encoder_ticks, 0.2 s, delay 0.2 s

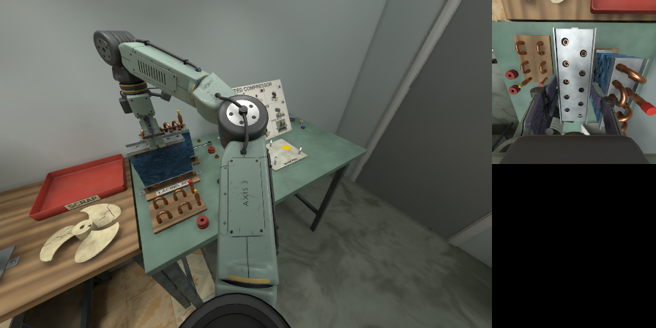R joints 15 118 -83 66 114 -107 -58, 756 214 205, -1 0 -100, 92 40 -1, 56. Torso joints 592. Base. Head -9 39. Camera 241 -13 483, 77 -12 -63, -15 -99 0
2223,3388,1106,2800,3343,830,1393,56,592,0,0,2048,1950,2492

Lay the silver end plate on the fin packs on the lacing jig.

2229,3378,1107,2816,3337,839,1400,50,592,0,0,2048,1950,2492
